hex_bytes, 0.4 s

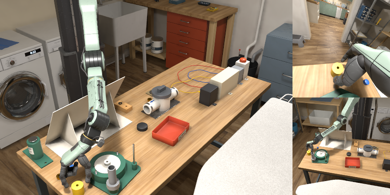R -290 914 837, 9 95 -30, -96 0 -28, 41, tips 19 15 149, 19 98 150, 8 52 90, -13 49 80. Base. Camera 1819, -1 53 85, 100 1 0

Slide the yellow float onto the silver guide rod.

8028058E7800800800B897FF8528007FB7B1800800800800800800800800800800
